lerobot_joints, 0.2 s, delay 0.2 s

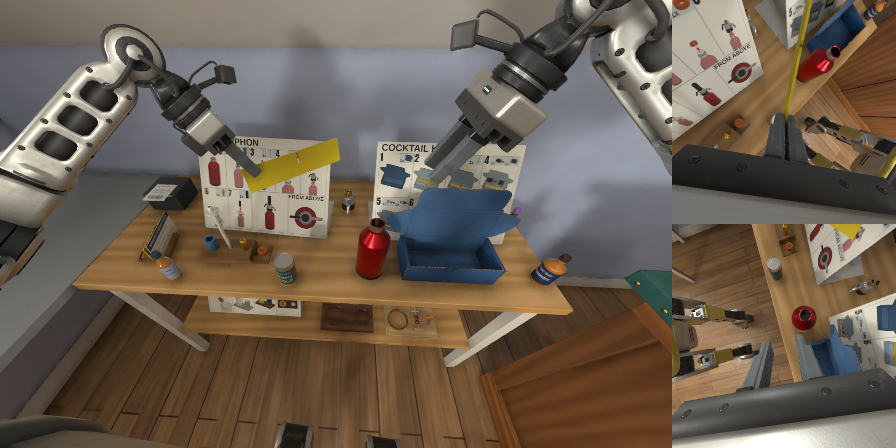R joints 78 38 -49 100 -81 101 -27, 440 -110 380, 1 44 -90, 100 0 1, 30. L joints 62 50 -38 97 -88 96 -10, 483 215 326, 14 -49 -86, -78 -59 20, 2. Torso joints 452. Base. Camera 120 9 567, 69 8 -72, 11 -99 0
{"right_j1.pos": 77.9, "right_j2.pos": 37.6, "right_j3.pos": -49.3, "right_j4.pos": 99.9, "right_j5.pos": -81.2, "right_j6.pos": 101.4, "right_j7.pos": -27.3, "right_grip.pos": 27, "left_j1.pos": 61.8, "left_j2.pos": 49.9, "left_j3.pos": -37.9, "left_j4.pos": 97.0, "left_j5.pos": -87.8, "left_j6.pos": 95.7, "left_j7.pos": -9.5, "left_grip.pos": 2, "t1.pos": 452.4, "forward.pos": 0.0, "left.pos": 0.0, "turn_left.pos": 0.0}

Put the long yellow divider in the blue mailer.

{"right_j1.pos": 77.9, "right_j2.pos": 37.6, "right_j3.pos": -49.3, "right_j4.pos": 99.9, "right_j5.pos": -81.2, "right_j6.pos": 101.3, "right_j7.pos": -27.3, "right_grip.pos": 27, "left_j1.pos": 66.0, "left_j2.pos": 39.0, "left_j3.pos": -43.7, "left_j4.pos": 100.0, "left_j5.pos": -89.0, "left_j6.pos": 98.5, "left_j7.pos": -20.8, "left_grip.pos": 0, "t1.pos": 452.4, "forward.pos": 0.0, "left.pos": 0.0, "turn_left.pos": 0.0}
